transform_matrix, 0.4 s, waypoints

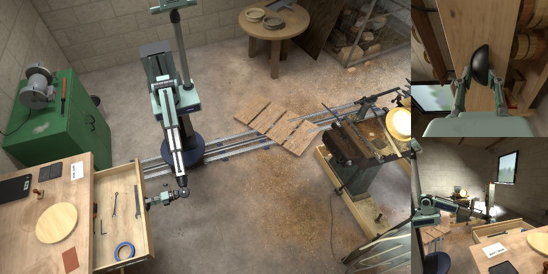R 728 -277 48, 0 -100 1, 0 -1 -100, 32. Base. Camera 1433 37 1499, -59 8 -80, 26 96 -9
matrix: -1.000 0.000 -0.004 0.728 0.004 -0.005 -1.000 -0.277 0.000 -1.000 0.005 0.048; gripper: 0.032
base: 0.000 0.000 0.000

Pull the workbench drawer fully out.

matrix: -1.000 0.000 0.002 0.729 -0.002 -0.004 -1.000 -0.257 0.000 -1.000 0.004 0.047; gripper: 0.023
